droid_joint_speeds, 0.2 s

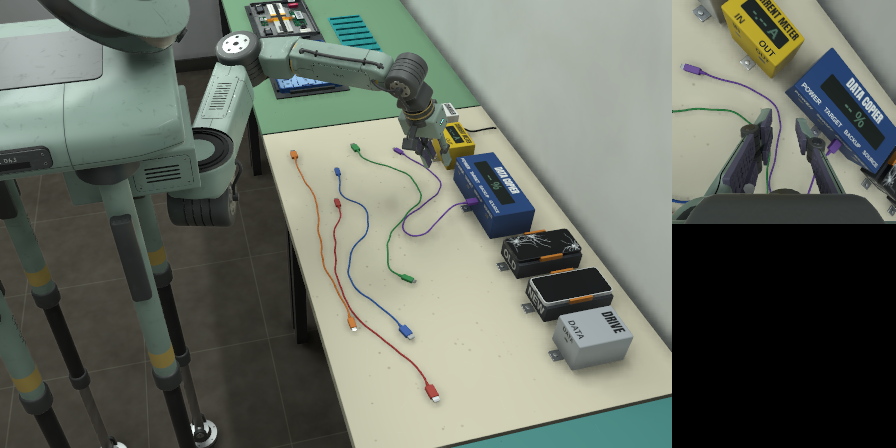R joints -74 103 79 114 -87 -81 -89, 742 143 96, 39 10 -91, 68 -70 22, 30. Torso joints 577. Base. Camera 225 -994 972, 18 73 -66, 97 -24 0

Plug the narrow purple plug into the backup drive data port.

[-0.19, -0.07, -0.02, -0.01, 0.10, -0.02, -0.53, 0.75, 0.000, 0.000, 0.000, 0.00]
